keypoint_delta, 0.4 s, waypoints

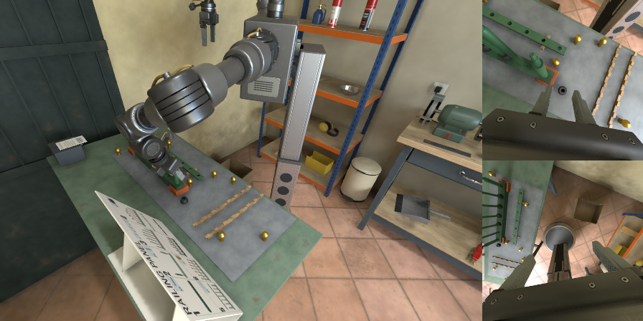R -143 203 1223, 0 100 0, 21 0 98, 110. L -208 561 651, 24 89 40, 86 0 -51, 38. Base. Camera 710, 3 60 80, 100 -6 0

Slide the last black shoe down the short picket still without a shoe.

R500500500 L517597497494502501492501498 B500500500
